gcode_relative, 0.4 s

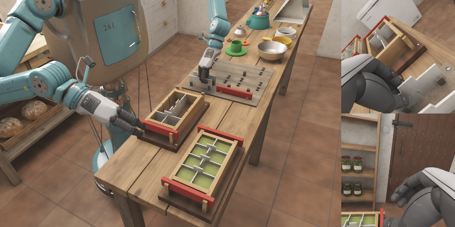R 558 -341 1059, 37 51 -78, 92 -29 24, 30, tips 15 24 124, 24 70 125, 6 69 125. L 415 194 858, 1 0 -100, -16 99 0, 0, tips 15 -40 124, 25 -54 126, 7 -54 125. Base. Camera 939 -640 1479, -51 58 -63, 78 62 -6

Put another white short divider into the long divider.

T1 G91 G1 X0.0 Y0.0 Z0.0 A0.0 B0.0 C0.0 S30.1
T2 G91 G1 X0.2 Y0.2 Z48.0
